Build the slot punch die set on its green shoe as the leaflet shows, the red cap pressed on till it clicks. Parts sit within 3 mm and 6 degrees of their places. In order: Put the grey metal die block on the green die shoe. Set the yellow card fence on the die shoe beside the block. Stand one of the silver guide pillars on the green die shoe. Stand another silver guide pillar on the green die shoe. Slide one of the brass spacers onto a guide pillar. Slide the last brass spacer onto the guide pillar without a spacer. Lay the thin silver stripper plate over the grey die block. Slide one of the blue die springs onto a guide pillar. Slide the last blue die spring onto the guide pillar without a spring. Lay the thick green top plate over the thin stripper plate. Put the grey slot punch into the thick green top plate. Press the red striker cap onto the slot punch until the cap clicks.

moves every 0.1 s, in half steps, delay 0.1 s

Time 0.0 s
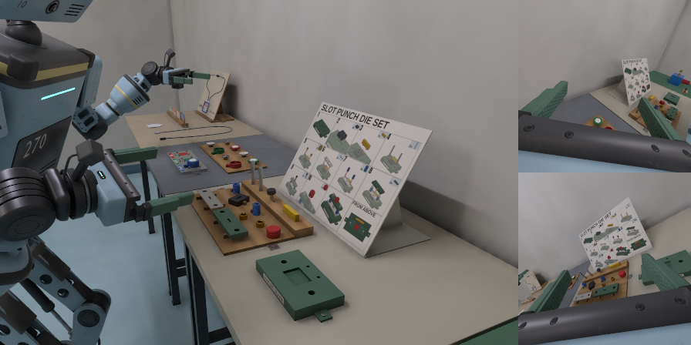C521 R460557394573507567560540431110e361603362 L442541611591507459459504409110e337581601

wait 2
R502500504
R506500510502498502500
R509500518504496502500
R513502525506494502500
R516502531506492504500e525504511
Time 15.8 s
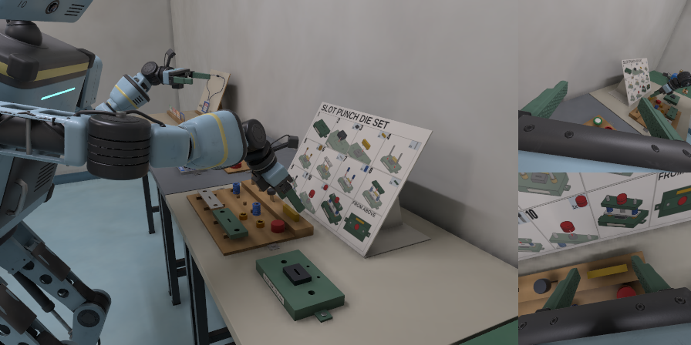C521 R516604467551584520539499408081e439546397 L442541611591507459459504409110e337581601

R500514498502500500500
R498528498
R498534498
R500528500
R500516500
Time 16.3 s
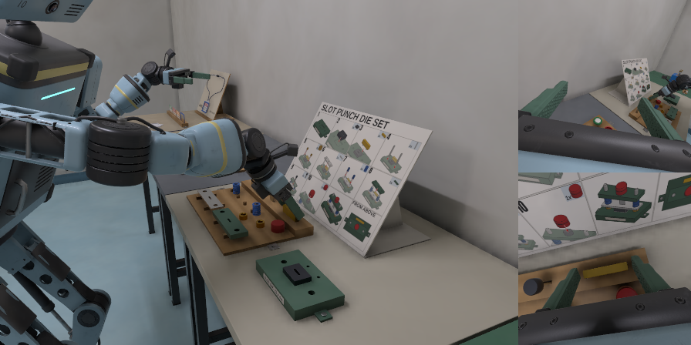C521 R515610466551584521539500408081e438548397 L442541611591507459459504409110e337581601

R500506500
hold
hold
R500500500500500500460
R500500500500500500460
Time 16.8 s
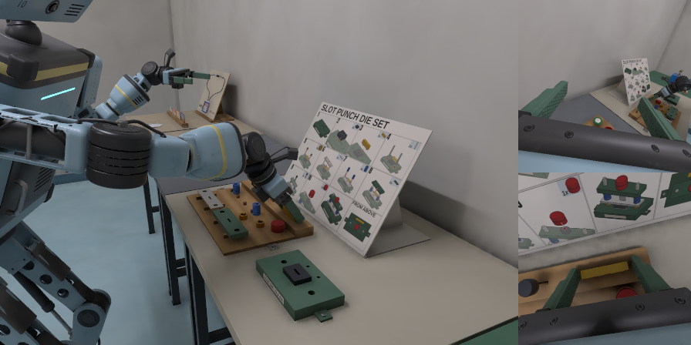C521 R516611466551584521539500408079e438550398 L442541611591507459459504409110e337581601

R500500500500500500460
R500500500500500500490
R500496500500500500490
R500482500500500500490
R500466498
R503458480
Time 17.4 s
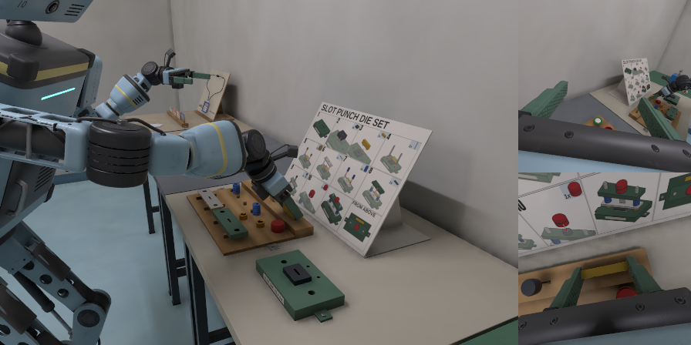C521 R516609466551584521539500408067e438549397 L443541611591507459459504409110e337581601

R506462456
R508478427
R509492407
R511498397
R511500397e479492435
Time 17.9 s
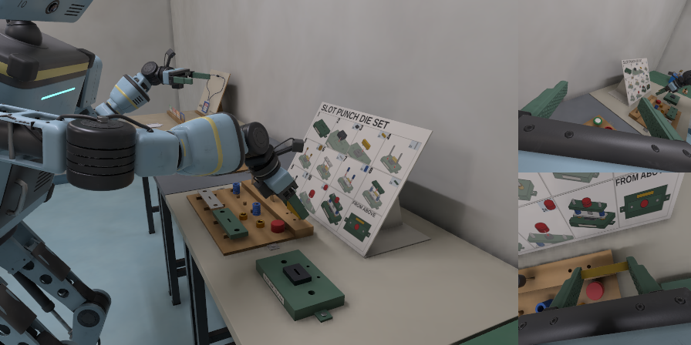C521 R517602449551584521539500408067e436545385 L442541611591507459459504409110e337581601

R513500399
R513500399498500500500
R511502397
R511502399
R511504403
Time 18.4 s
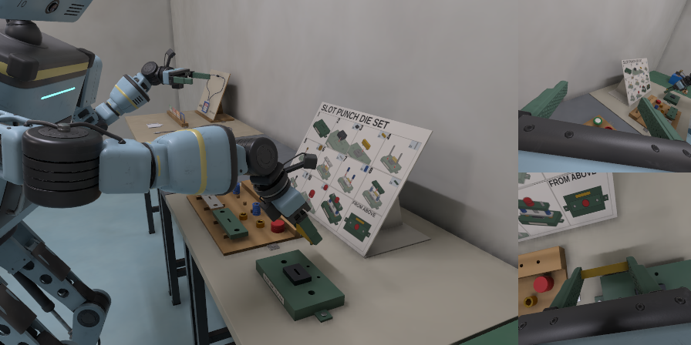C521 R520603421550584520539499408067e430544369 L442541611591507459459504409110e337581601

R510510415
R505522446
R503528480
R500520496
R500508500
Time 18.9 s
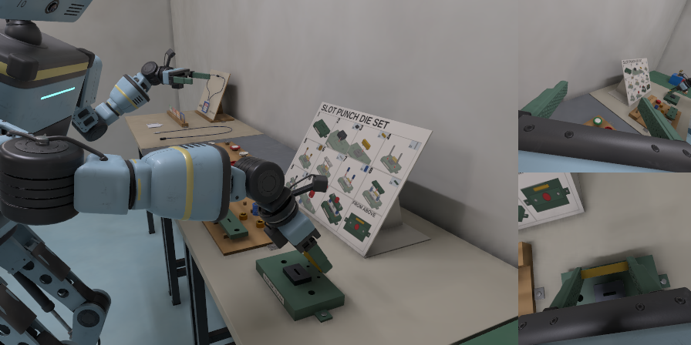C521 R522607406550584521539499408067e426547363 L442541611591507459459504409110e337581601

hold
hold
R498504502
R496508504
R496512502
R498514502
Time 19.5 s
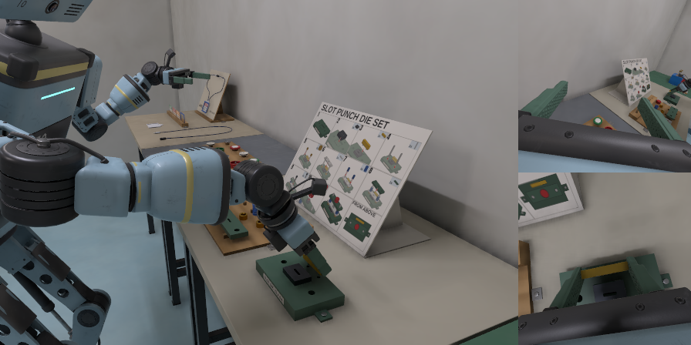C521 R522609407550584520539499408067e425548363 L442541611591507459459504409110e337581601

R500514500
R500512500
R500508500
hold
hold
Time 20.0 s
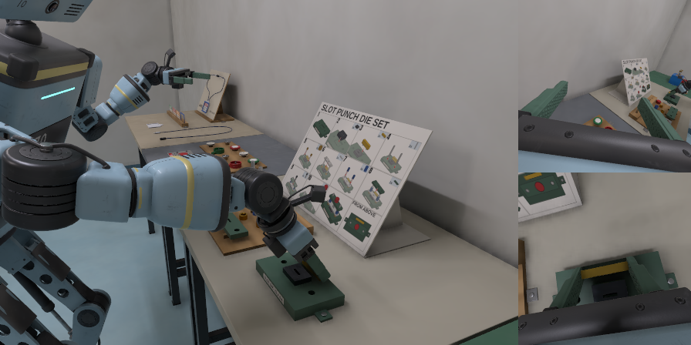C521 R521612407550584521539499408067e425549364 L442541611591507459459504409110e337581601

R500500500500500500510
hold
hold
R500500500
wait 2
R500476502
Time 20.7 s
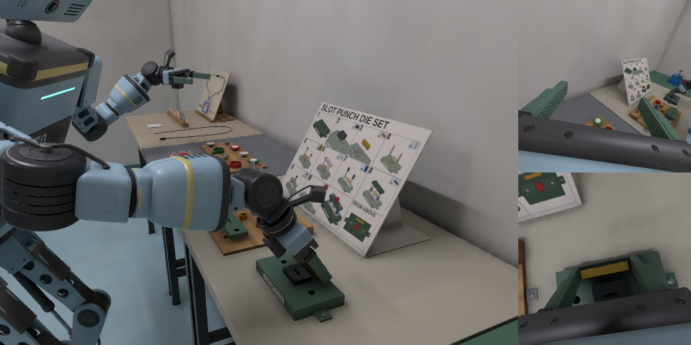C521 R521612407550584521539499408077e425549364 L442541611591507459459504409110e337581601

R498454508e502472492
R490450535
R477464565498498502500
R473472592500496500500
R469482602500494500500
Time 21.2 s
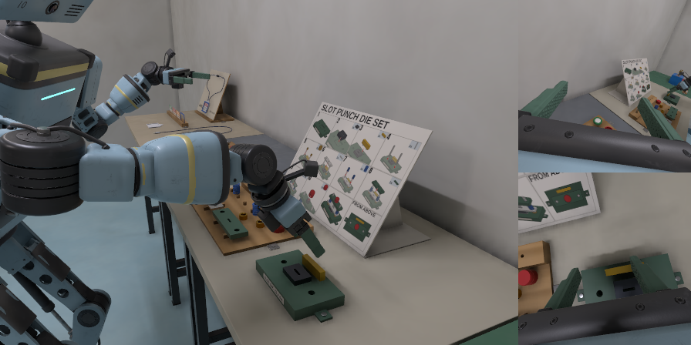C521 R518602417550584521540499408077e426544363 L442541611591507459459504409110e337581601

R467488604
R469488604500496502500
R469488604500494502500e524490547
R467486606500494500500e525488551
R467486604500496500500e523492555
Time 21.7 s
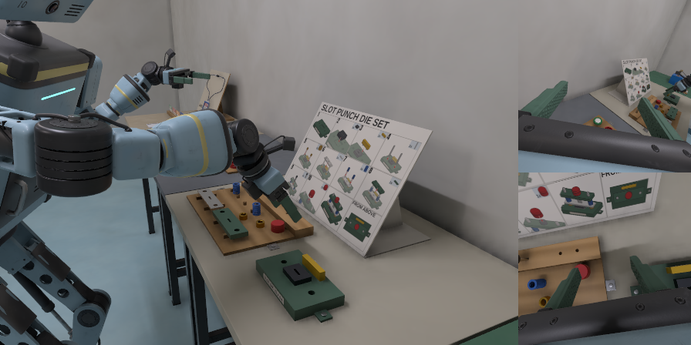C521 R510598445549584523544499410077e432542373 L442541611591507459459504409110e337581601

R467488604500496500500e523496561
R469486604500496500500e521494565
R467488604500496502500
R469484604500494500500
R469486604500494500500
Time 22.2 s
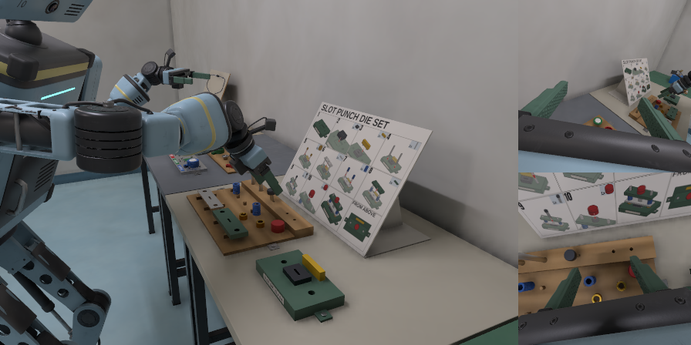C521 R501595473547584525548499412077e438541390 L442541611591507459459504409110e337581601

R467486604
R467486604500496500500
R469490600500494500500
R473496592e496494576
R481514559502498500500
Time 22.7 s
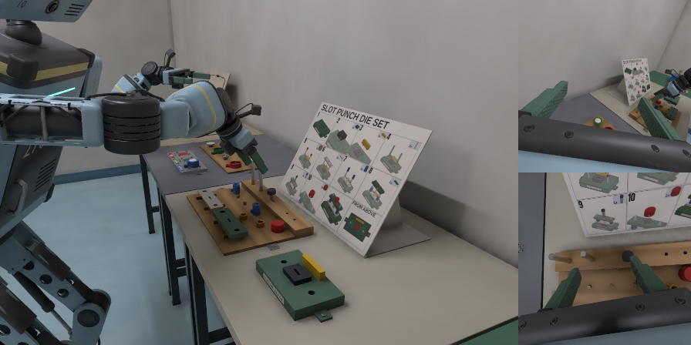C521 R493591501546585527552499414077e440540412 L442541611591507459459504409110e337581601

R491526526
R498522504
R500508500
hold
R500500500
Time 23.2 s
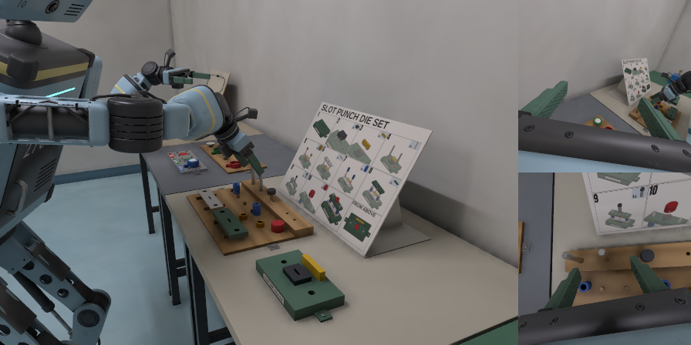C521 R491595507546584528552499415077e439542419 L442541611591507459459504409110e337581601

R502502500500500500460
R508514504500500500460
R514526509500500500460
R519532511500498500466
R519534511
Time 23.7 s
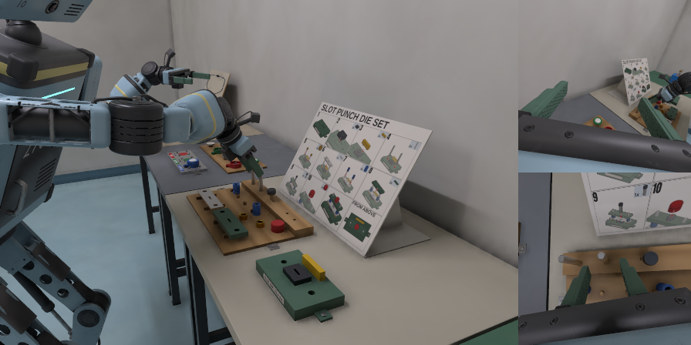C521 R493599508546584528552499415038e439543421 L442541611591507459459504409110e337581601

R519534511
R519534511
R517530511
R512526509
R508514506
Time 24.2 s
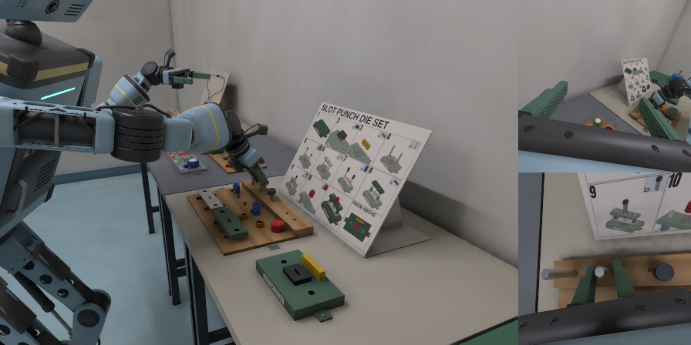C521 R498608511546584528553499415026e437549428 L442541611591507459459504409110e337581601

hold
hold
hold
R500500500500502500474
hold
hold
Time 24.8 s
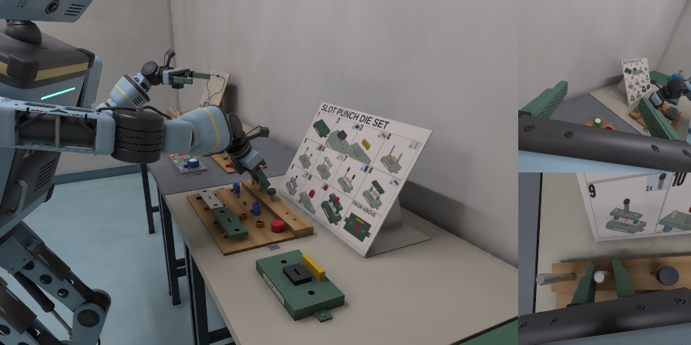C521 R499609511546584528552499415024e436550430 L442541611591507459459504409110e337581601

hold
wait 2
R500488500
R500464500
R500442500
R500430500
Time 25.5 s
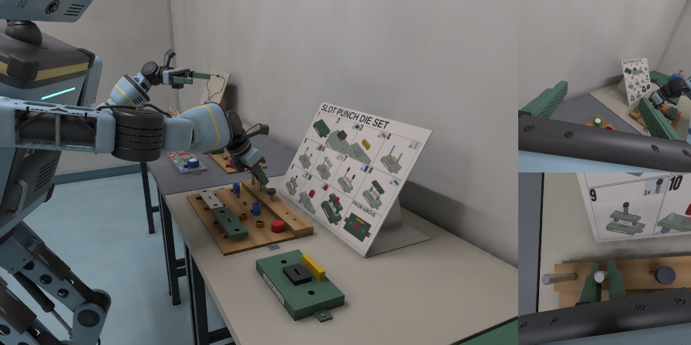C521 R499606511546584528552499415011e436548429 L443541611591507459459504409110e337581601

R501428488
R506430468500502500500
R511450441500506500500
R518478415500510500500
R521500399500512500500
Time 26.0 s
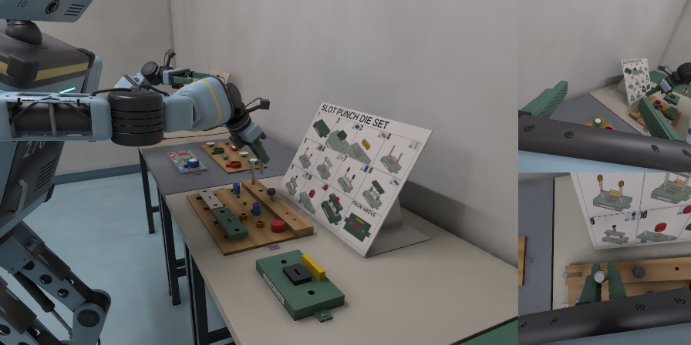C521 R500588505547584527550499414011e439539421 L442541611591506459459504409110e337581601

R521508393500512500500e504496412
R519510393500512500500e498496412
R519510393500512500500e494500418
R521510395500512500500
R521510393500512500500
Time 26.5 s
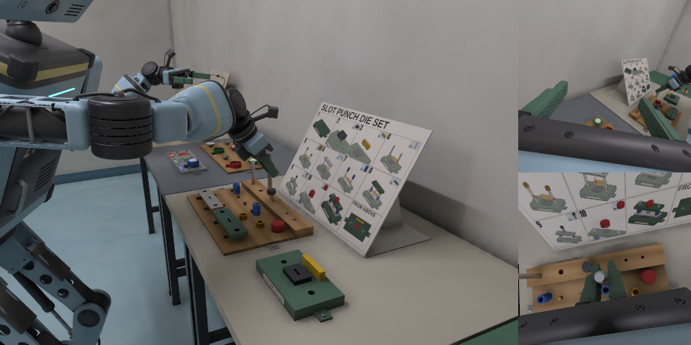C521 R505590476550584521540499408011e440538397 L442541611591506459459504409110e337581601

R521510393500512500500
R519510395500512502500
R519510395498512502500
R521508395498512500500e475498439
R521508393500512500500e475496443
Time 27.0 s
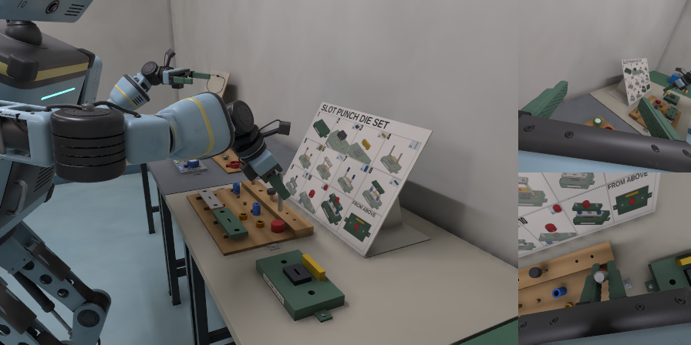C521 R510593447552584515530499404011e434540378 L442541611591507459459504409110e337581601

R521508393500512500500e473498445
R519510393500512500500e473502451
R519510393500512500500e474504455
R521508395500512498500e474502459
R519512393498512500500
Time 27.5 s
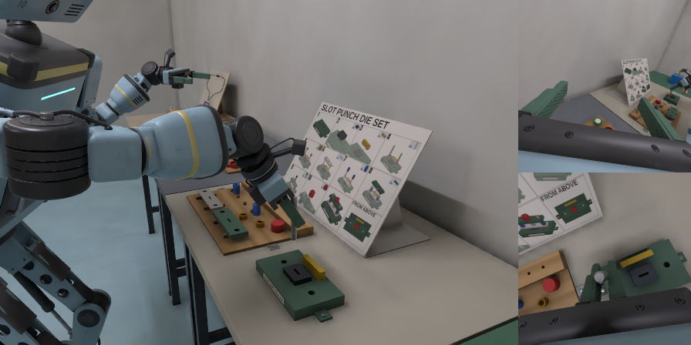C521 R516595418553584510519500402011e427540364 L442541611591506459459504409110e337581601

R519510397498512500500
R519514401500510500500
R514520423500508500500
R506528460
R501528488
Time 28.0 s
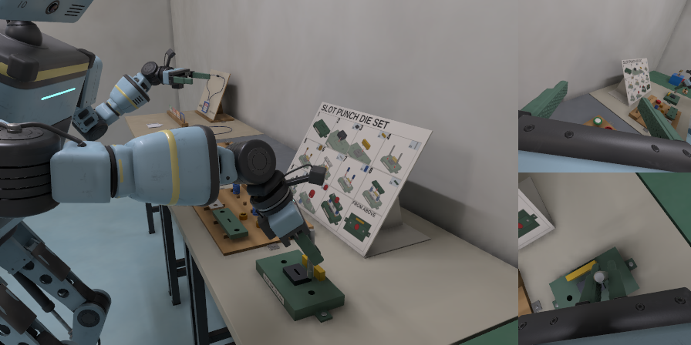C521 R520599392554584504509499400011e422542357 L442541611591507459459504409110e337581601

hold
hold
hold
R500500502
hold
hold
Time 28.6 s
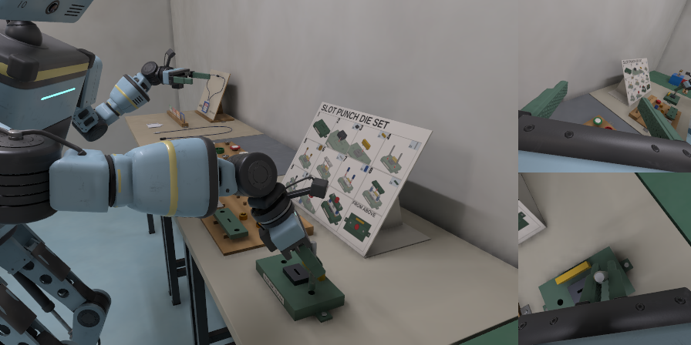C521 R521603390554584504509499400011e422543357 L442541611591507459459504409110e337581601

hold
R500500502
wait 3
R500504498
R500508498
R498512498
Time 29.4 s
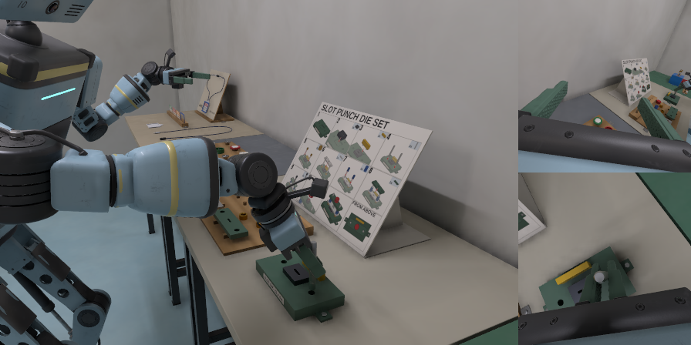C521 R521603390554584504509499400011e422544357 L442541611591507459459504409110e337581601

R498512500
R500514500502502500500
R500512500
R500512500
R500512500
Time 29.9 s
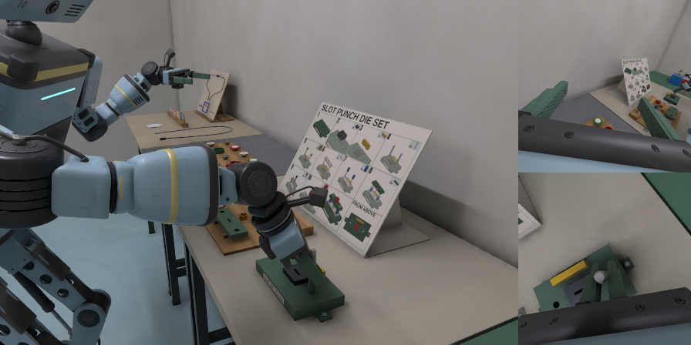C521 R521607390554584504508500400011e422545357 L442541611591507459459504409110e337581601

R500512500
R500510500
R500506500
hold
hold
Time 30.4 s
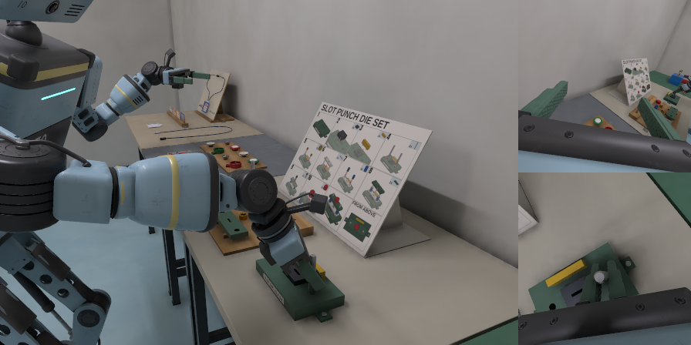C521 R521609390554584504508500400011e422547358 L442541611591507459459504409110e337581601

R500502500500500500510
hold
hold
hold
hold
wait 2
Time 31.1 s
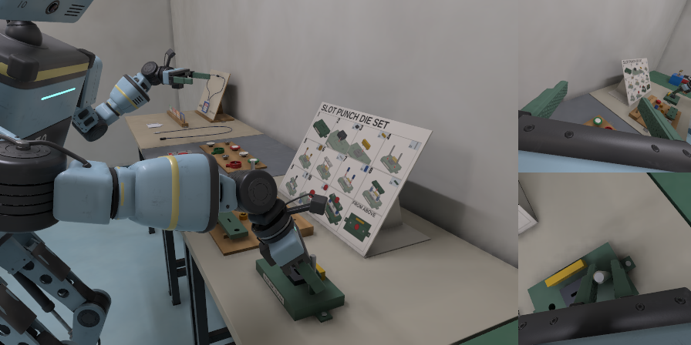C521 R521609390554584504508500400021e422547358 L442541611591507459459504409110e337581601

hold
R500498498
hold
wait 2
R486478499500500500503
R472454497e481470471
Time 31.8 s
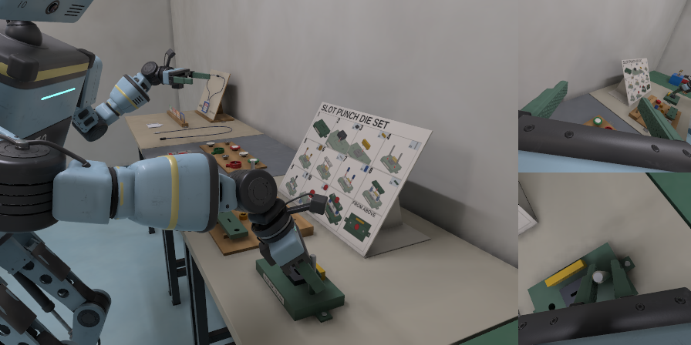C521 R521609390554584504508500400021e422547358 L442541611591507459459504409110e337581601

R460436498
R456434506500498500500
R458444534498494500500
R463458568500490500500
R471478594500486502500
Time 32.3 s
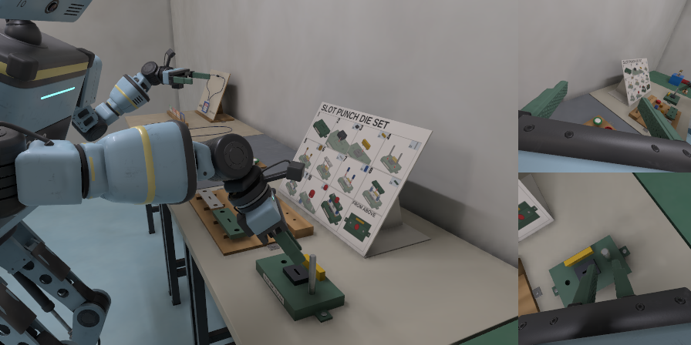C521 R511594392554584504510499400024e416539350 L442541611591507459459504409110e337581601

R477494607500484502500
R480500613500484500500e536498540
R480500611500484500500e536496542
R480498611500484500500e536498548
R480500611500484502500e537502552
